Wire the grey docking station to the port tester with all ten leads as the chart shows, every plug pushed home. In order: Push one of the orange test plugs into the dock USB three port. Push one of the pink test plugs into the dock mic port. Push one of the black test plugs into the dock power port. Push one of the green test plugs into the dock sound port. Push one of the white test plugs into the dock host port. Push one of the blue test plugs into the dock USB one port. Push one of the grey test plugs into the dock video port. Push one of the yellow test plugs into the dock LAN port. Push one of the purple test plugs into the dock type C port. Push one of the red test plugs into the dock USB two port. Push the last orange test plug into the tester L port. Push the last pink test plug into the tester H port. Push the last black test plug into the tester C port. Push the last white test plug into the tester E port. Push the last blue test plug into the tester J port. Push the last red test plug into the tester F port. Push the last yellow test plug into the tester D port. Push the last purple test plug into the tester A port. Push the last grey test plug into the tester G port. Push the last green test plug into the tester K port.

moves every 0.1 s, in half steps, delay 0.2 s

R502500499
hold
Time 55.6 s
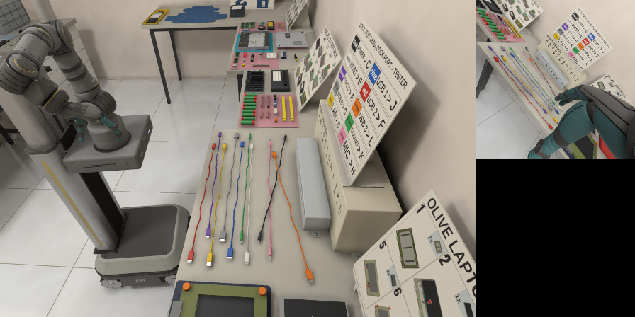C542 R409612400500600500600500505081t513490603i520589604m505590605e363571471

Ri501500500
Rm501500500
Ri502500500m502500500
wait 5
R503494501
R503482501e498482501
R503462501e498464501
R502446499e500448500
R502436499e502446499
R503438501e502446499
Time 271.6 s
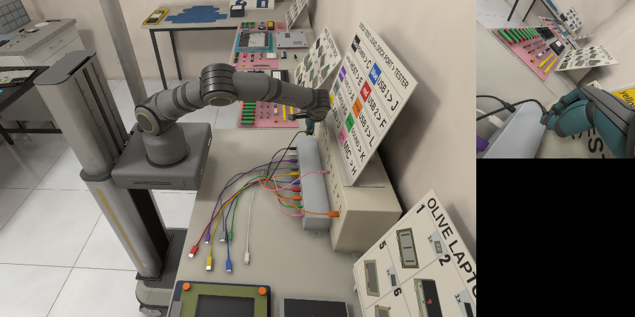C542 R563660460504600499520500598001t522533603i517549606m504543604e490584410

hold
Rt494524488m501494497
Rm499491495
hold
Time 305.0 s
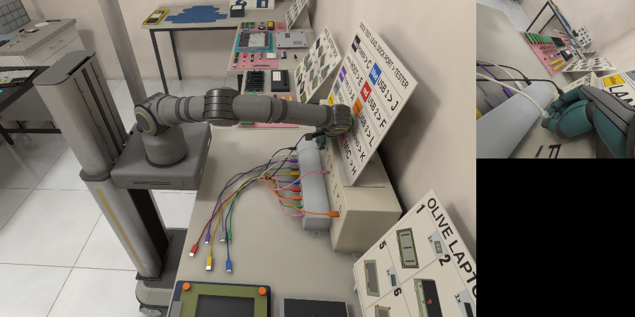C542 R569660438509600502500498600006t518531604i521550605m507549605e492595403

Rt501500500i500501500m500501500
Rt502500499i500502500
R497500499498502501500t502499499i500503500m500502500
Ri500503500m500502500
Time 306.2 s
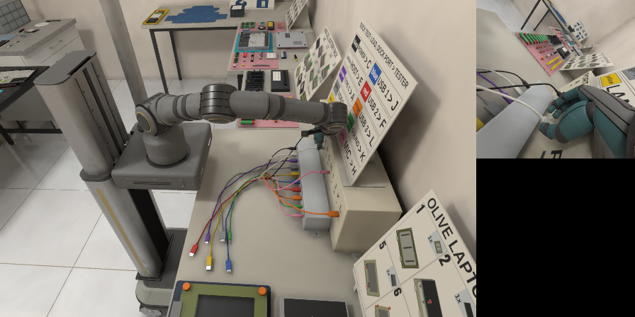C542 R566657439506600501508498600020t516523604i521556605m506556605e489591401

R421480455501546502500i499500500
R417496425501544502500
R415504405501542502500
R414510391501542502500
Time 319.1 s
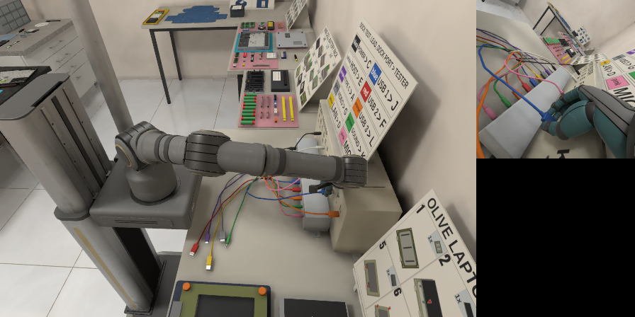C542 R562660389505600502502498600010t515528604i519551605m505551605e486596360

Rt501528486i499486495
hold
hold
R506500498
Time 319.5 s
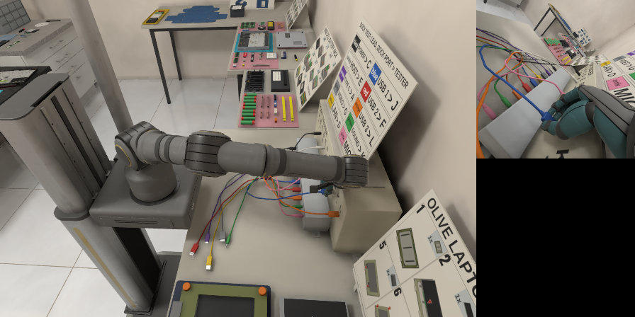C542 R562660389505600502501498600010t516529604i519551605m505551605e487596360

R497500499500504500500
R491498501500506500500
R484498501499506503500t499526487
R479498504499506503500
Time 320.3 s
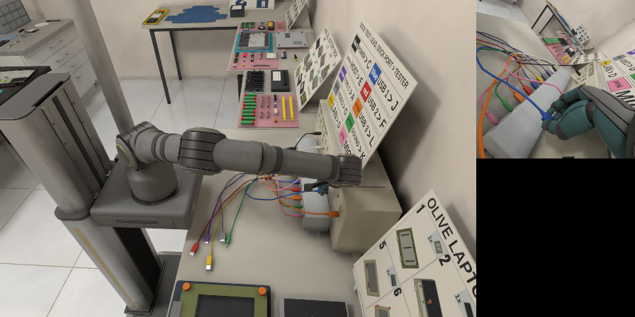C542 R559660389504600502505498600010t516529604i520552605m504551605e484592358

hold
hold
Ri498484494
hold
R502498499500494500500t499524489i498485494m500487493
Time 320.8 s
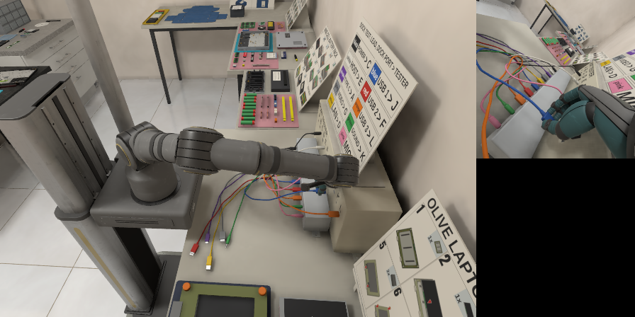C542 R558660390504600502506498600010t516529604i520552605m504551605e483592358

R505496497500486500500t499522491i498487495m501488495
R510496496498476501500t498521492m501489495
R513496494498472501500t498520492i498488495m500490495
R514498496498476501500i498489496
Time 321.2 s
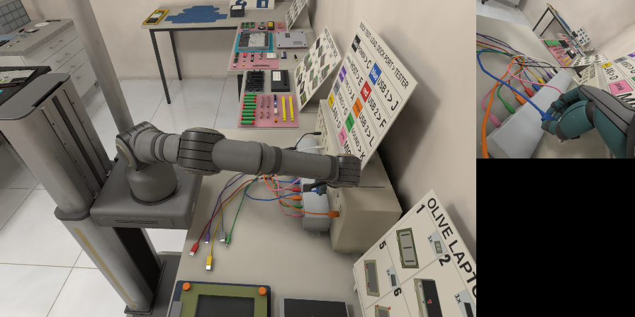C542 R558660389503600502500498600010t516528604i520551605m506551606e485594359

R514500496t500520492i498490496
R515500498i498491497m499491496
R513500499
R510498496
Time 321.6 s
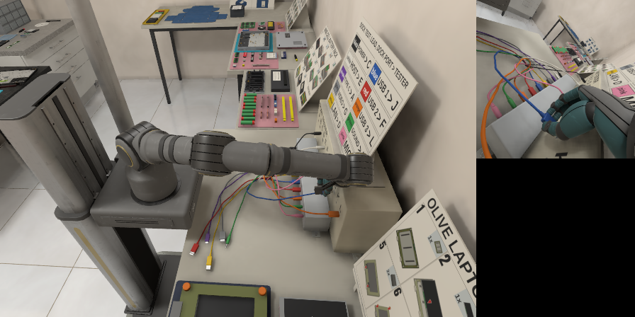C542 R561660388503600502489498599010t515528604i520550605m505551605e488597362

R506500491499502498500
R505500492501506497500
R506500498501510497500t501519493
R507500503501512497500
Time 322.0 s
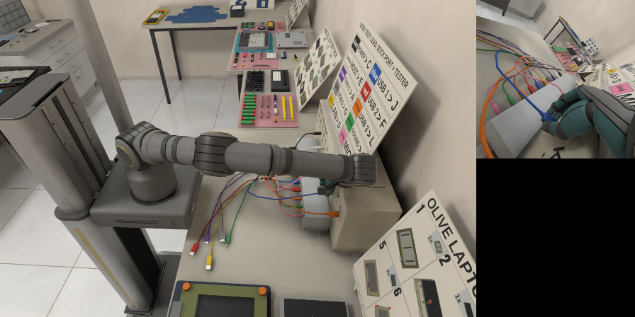C542 R562660388503600502489499599011t515528604i519551605m505552606e490599363

R508500502499512498500
R509500499499510498500
hold
hold
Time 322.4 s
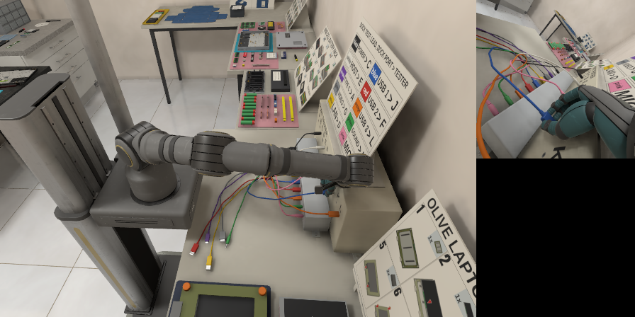C542 R562660388504600502495499600010t517528604i520552605m505551606e489598362

hold
R509500499501500497500t499521492i498487495m500488495
R512500500501498497500t500526488i498484493m500486493
R515500498500496496500t500527487
R515500498t499527487i497484493
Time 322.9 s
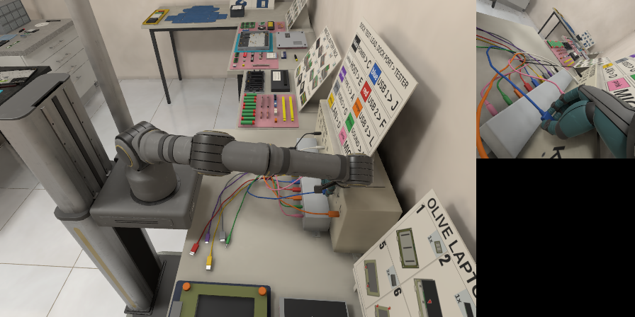C542 R563660388504600502497499600010t517529604i520552605m505551606e488598362

R516500495
R518500495
R520502494501500497500t496525488
R518502495
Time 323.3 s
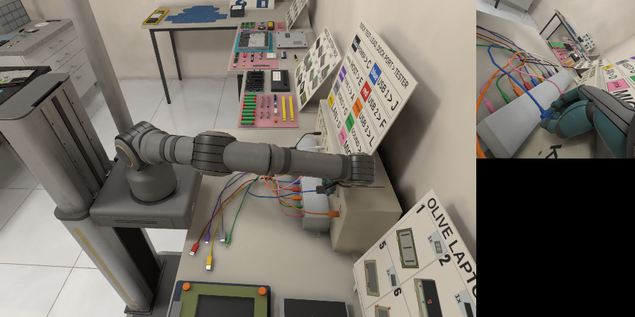C542 R564659389505600502494499600009t519530604i520552605m507551605e490599363

hold
hold
R514500496499502498500t497526487i499485494m498486493
hold
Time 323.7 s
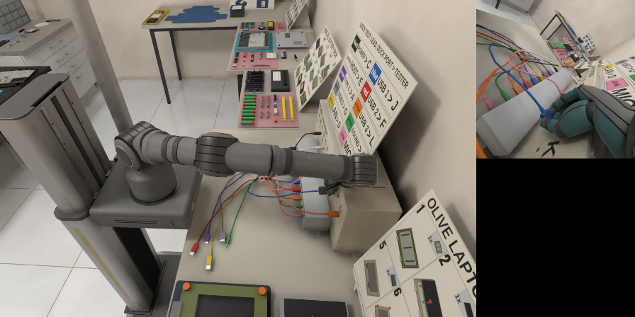C542 R565660389506600502493498600009t520530604i519553605m507551605e491601364

hold
R506500498499508503500
R498498501499512506500t497520492i497488496m498489495
R498498501499512506500t498507498i499496499m499496499
Rt501500500i500501500m500501500
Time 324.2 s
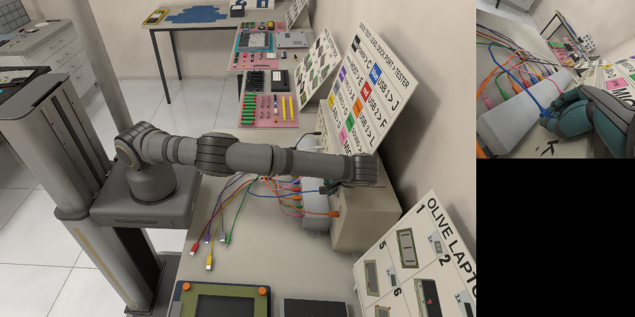C542 R565660388505600502494498600009t521530604i521553605m507551605e491600364

Rt501500500i501502500m500501500
Rt501499499i500502500m500502499
Rt500499499i500503500m500502499
Rt498496500i500504500m500506500
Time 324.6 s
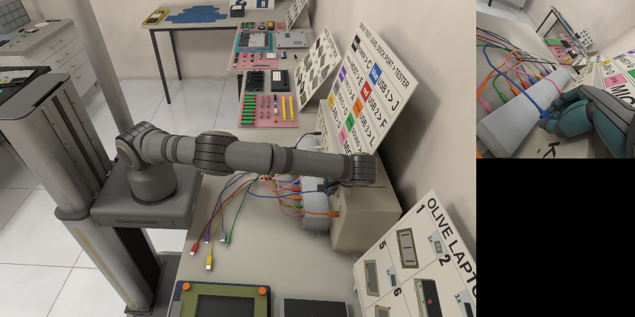C542 R565659389503600501499499600014t521527604i521554605m507553606e490599364

Rt494495500i500502500m499505500
Rt493496501i499500500m499504500
Rm498502500
R498496501t497499500m498501500
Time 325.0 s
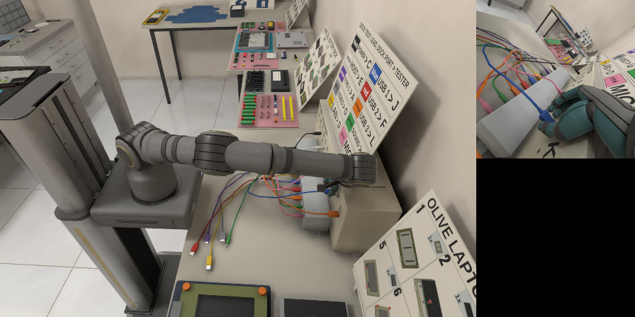C542 R565659389503600501499499600022t518523604i521558605m507558605e490599364

R491478501501502502500t498500500
R479458501501506502500m499499500
R468450502500518500500
R458456501500530500500m500498500
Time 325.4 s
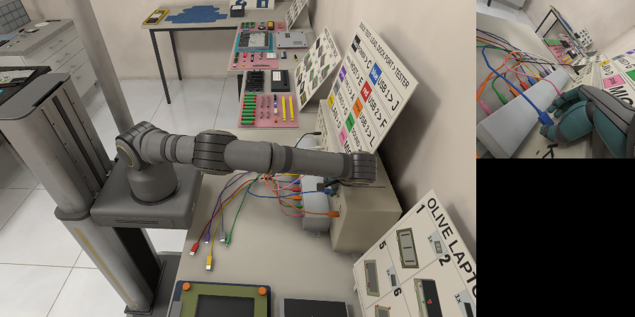C542 R564658389503600501500499600023t514522604i520557605m505559605e489598363

R447464498500540500500m501499500
R438470492500542500500e411422469
R433482481500544500500
R431490470500544500500
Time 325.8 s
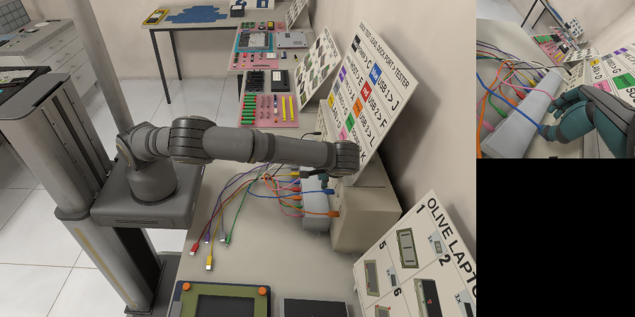C542 R557650389503600501518499598023t513522605i520557605m505558605e480586359

R428500458500544500500
R423502450500544500500
R419506445501544502500
R417504444501544502500
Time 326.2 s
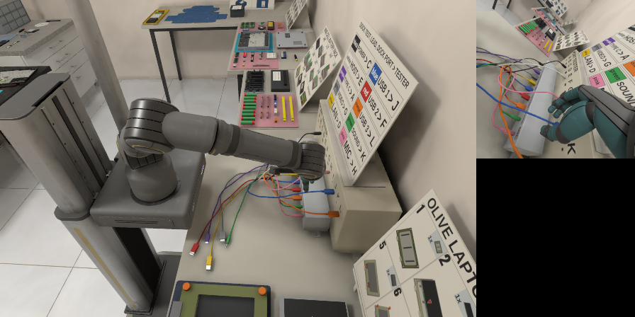C542 R545649384504600499543499590023t513522605i520557605m506558605e464574355

R417506444501544502500
R417506444500544500500
R418506443500544500500
R418506443498544501500
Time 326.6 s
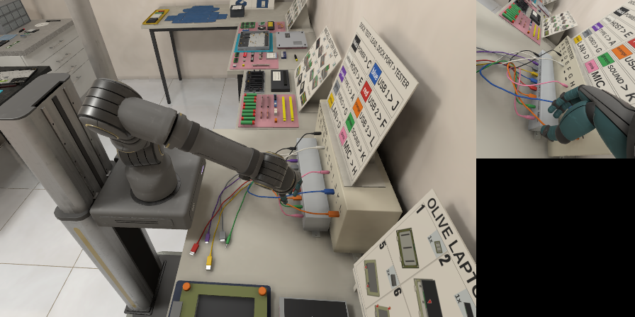C542 R529650373504600498568498573023t513522605i520557605m506558605e444564359

R418506443499544503500
R421506446499542503500
R432506453501536502500
R449504464500528500500
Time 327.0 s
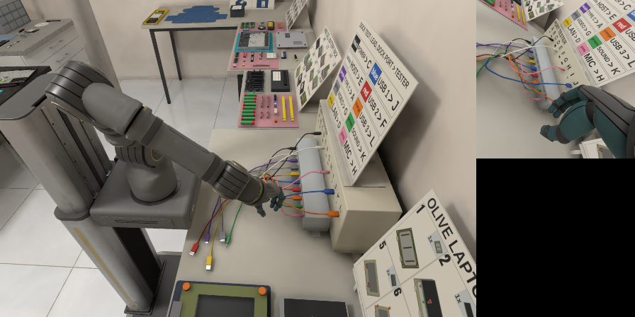C542 R516650364503600497583499556023t513522605i520557605m506558605e434560364

R469502477
hold
hold
hold
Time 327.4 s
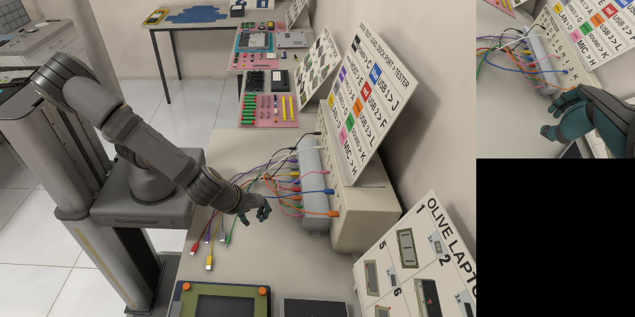C542 R507651358503600496591499542023t513522605i520557605m506558605e425558370

B500501500
B500508500
B499522500
B499538500
R503498508498502501500 B499551500
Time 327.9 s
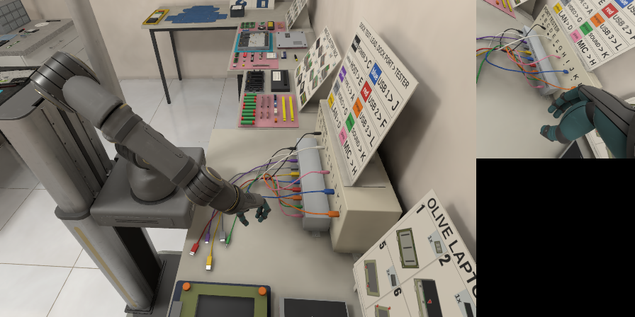C542 R507651359503600497590499543023t513522605i520557605m506558605e425558371

B499557500
B499557500
B499552500
R501500497 B499542500
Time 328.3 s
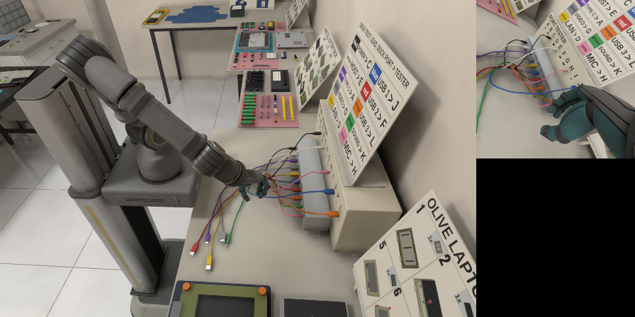C542 R509651381502600496591499542023t513522605i520557605m506558605e427558390

B499527500
hold
hold
hold
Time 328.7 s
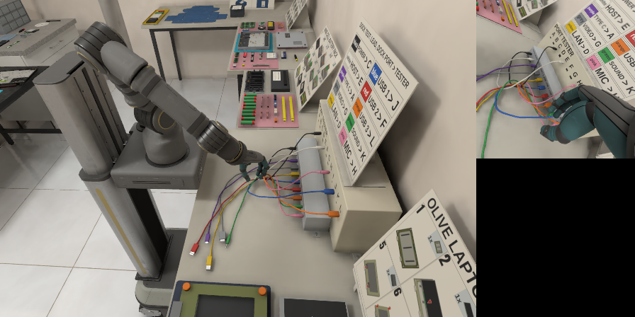C542 R509651397502600496591500542023t513522605i520557605m506558605e428558408

hold
hold
hold
hold
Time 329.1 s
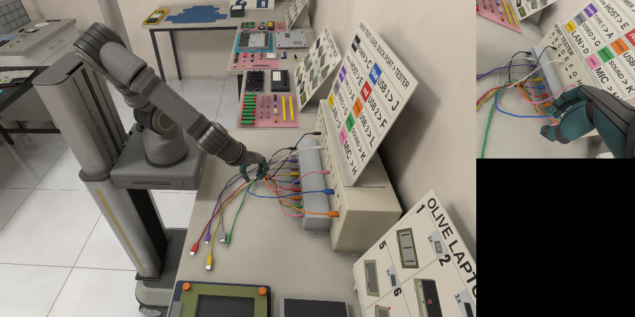C542 R509651396502600496591499542023t513522605i520557605m506558605e428558408

hold
Re516490518
Re532482534
Re545478547
Re547480551
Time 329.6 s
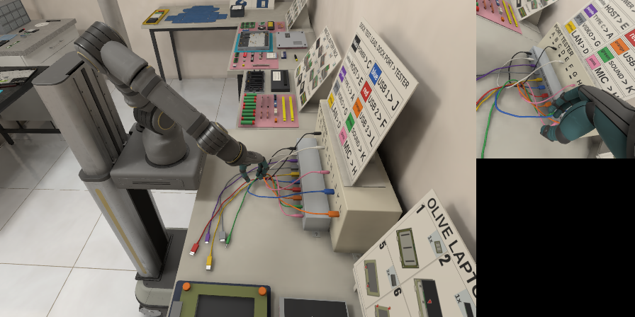C542 R509651396502600496591499542023t513522605i520557605m506558605e428558408

Re550482551
Re547486548
R498500497500502500500e540490543
R478504483500512500500e534492549
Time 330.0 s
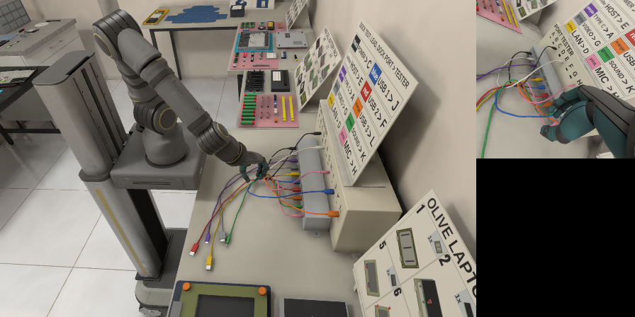C542 R509651396502600496591499542023t513522605i520557605m506558605e436554417

R452506466500522500500e531494556
R429510448500534500500
R414512436500542500500
R409516425498546501500
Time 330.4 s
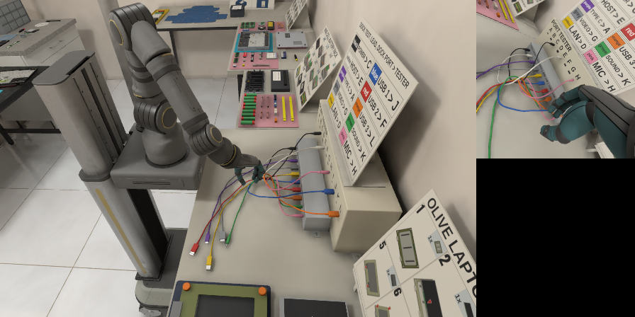C542 R505652392502600496594499534023t513522605i520557605m506558605e442552425

R411516417498548501500
R418522417499548503500
R423528421501548502500
R424542430501544502500
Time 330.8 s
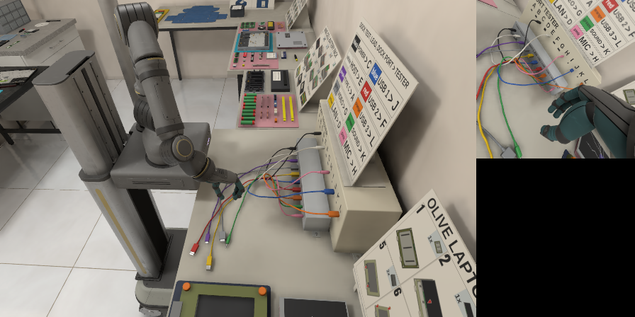C542 R487655378501600495600499504023t513522605i520557605m506558605e442552427

R422556438498540501500e423518431
R422578453498534501500e401534416
R425594465498528501500e383552411
R439600482499522503500e375570416
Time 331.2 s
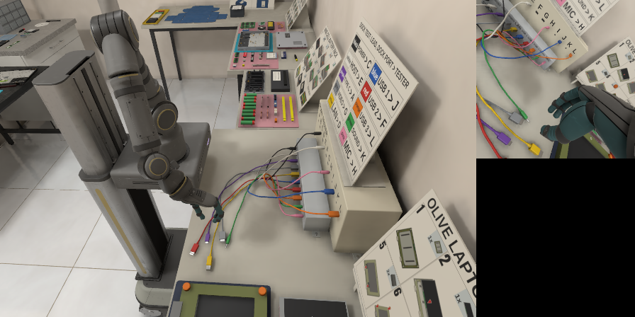C542 R476662368500600495598499482023t513522605i520557605m506558605e434554418

R456590495499518503500
R477558501
hold
R500506500
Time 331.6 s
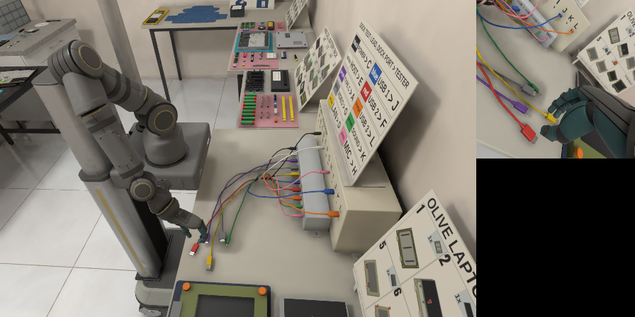C542 R465679364499600495595499468023t513522605i520557605m506558605e409568402

hold
hold
hold
Re514492500
Re534484497
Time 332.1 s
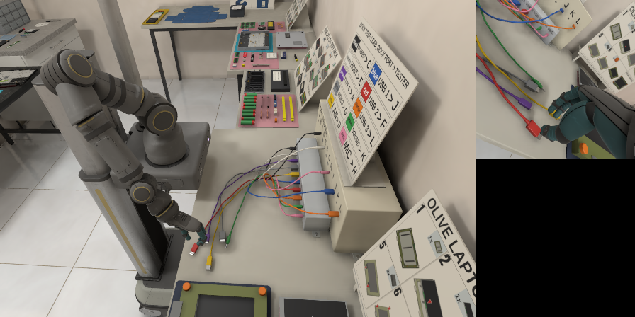C542 R464680364499600495595500468023t513522605i520557605m506558605e407569402

R501500502e552476495
Re565472494
Re572474494
Re573476496
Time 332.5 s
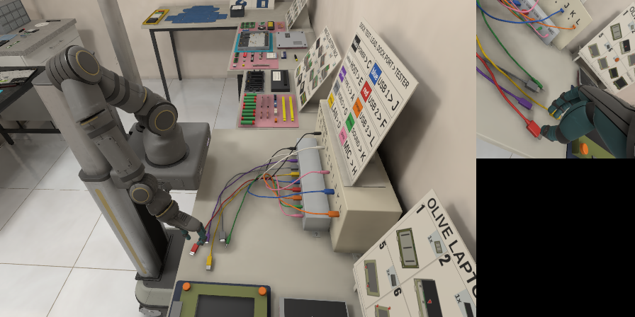C542 R464680365498600495595500468023t513522605i520557605m506558605e412566402

Re572482497
Re567486497
Re564490500
Re559492500
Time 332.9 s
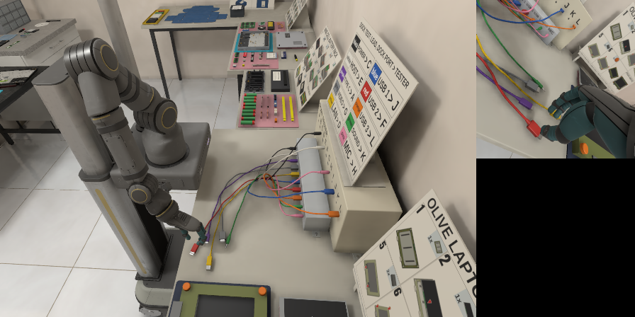C542 R464680365499600495595500468023t513522605i520557605m506558605e424562401

R502500499e558496501
Re556498502
Re556500502
Re556500502
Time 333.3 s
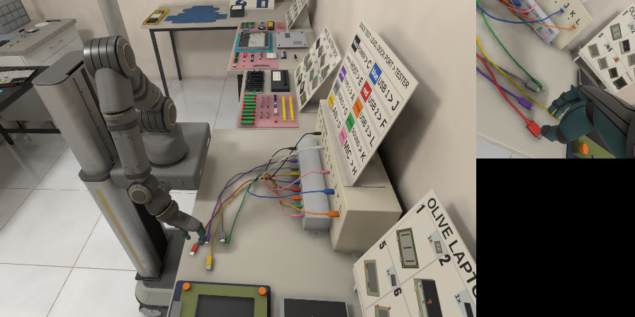C542 R464680365499600495595500468023t513522605i520557605m506558605e434561401

Re556502502
Re559504503
Re562508503
Re564512504
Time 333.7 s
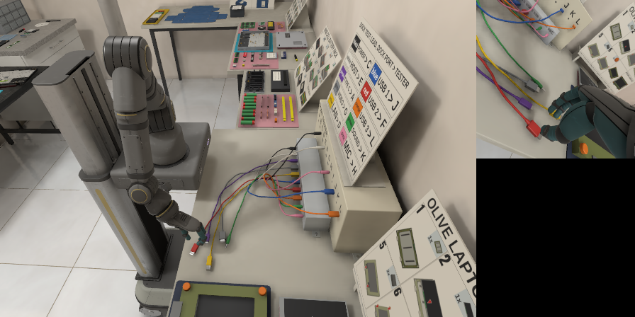C542 R464680365499600495595500468023t513522605i520557605m506558605e444561401

Re568516506
R502500499500502500500e574520507
Re579526509
R502504499e584536508
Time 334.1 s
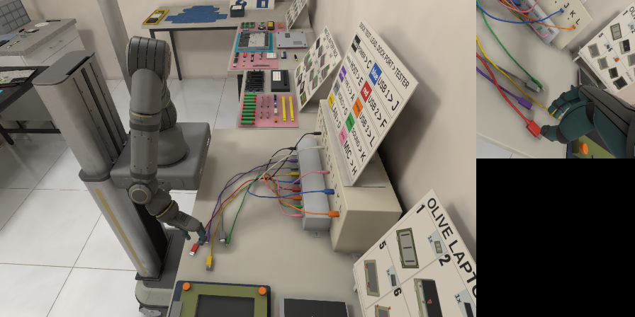C542 R464680365499600495595500468023t513522605i520557605m506558605e458563402

R499522503e579550494
R496544505498504501500e562558475
R496558505
R497560502
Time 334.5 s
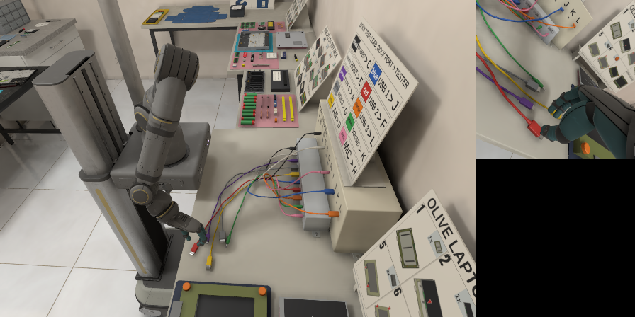C542 R464683365499600495594500467023t513522605i520557605m506558605e471571401

R499542503
hold
hold
Rt500502500i500497500m500497500
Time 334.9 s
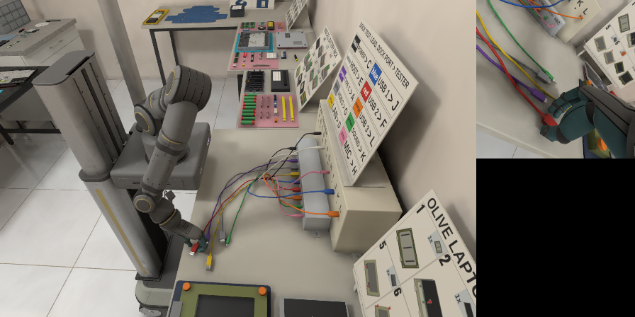C542 R464691365499600495594500466022t513522604i520557605m506558605e474578396

Rt500505500i500495500m500495500
Rm500495500
R500504500t500505500i500494500m500495500
Rt500505500i500494500m500495500
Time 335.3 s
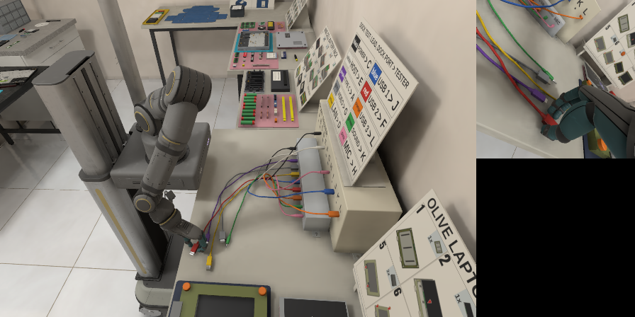C542 R464691365499600495594499466018t513524605i520555606m506554605e474578396

Rt500501500i500494500m500497500
R500504500501500502500t500504499i499497499m500498499
Rt501512496i499494497m499495497
Rt502519493i498491496m499492496
Rt502521492i498490496m499491496
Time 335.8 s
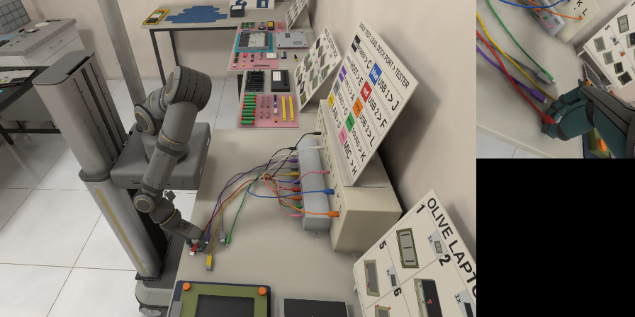C542 R464691365499600495594499466013t513525605i520551606m506551606e474578396

hold
Rt502519493
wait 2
R500476500500492500500
R502450499500484500500
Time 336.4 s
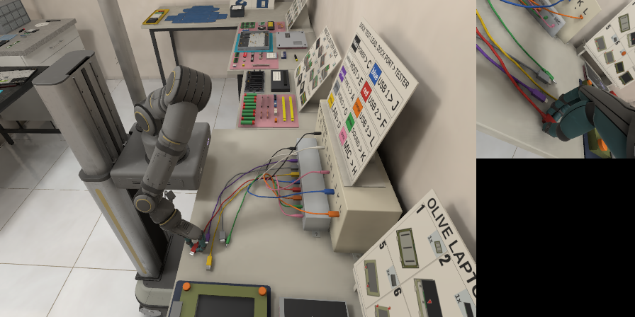C542 R464691365498600495594500466011t513527604i520550605m505550605e474578396

R507424500500478500500
R517418504500476500500
R527430513501472502500
R540446522501466502500
